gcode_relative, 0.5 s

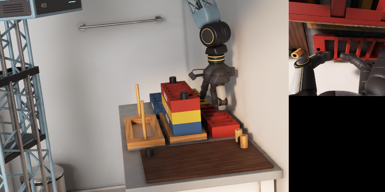R 732 124 83, -3 6 -100, -42 91 7, 16, tips 0 -21 158, 30 125 156, 0 19 160, -30 122 159. Base. Camera 1041 -1423 537, -35 91 -24, 94 33 -9

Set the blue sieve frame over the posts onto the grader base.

G91 G1 X-11.8 Y-5.4 Z4.9
